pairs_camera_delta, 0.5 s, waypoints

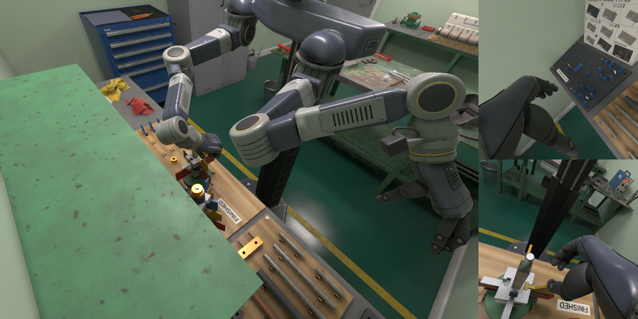R -116 -20 813, -13 53 84, 86 -36 36, 23, tips 15 28 125, 24 66 126, 7 66 125, -10 41 61, -22 40 56. L 326 119 424, -7 67 74, -51 -66 55, 96, tips 15 12 123, 21 -106 124, 4 -106 125, -13 -107 122, -28 -104 102. Base. Camera 791, 7 -67 -74

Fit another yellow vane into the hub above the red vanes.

R: position x=+17 y=-67 z=+65 rotation rx=-7.0 ry=+18.4 rz=+24.3 grip=+1 thumb thumb_x=+0 thumb_y=-1 thumb_z=+0 index index_x=+0 index_y=+0 index_z=+0 middle middle_x=-1 middle_y=+0 middle_z=+0 ring ring_x=+0 ring_y=+0 ring_z=+4 little little_x=+1 little_y=+0 little_z=+3 | L: position x=+0 y=+0 z=+0 rotation rx=-0.1 ry=+0.0 rz=+0.0 | base forward=+0 left=+0 turn_left=+0.0
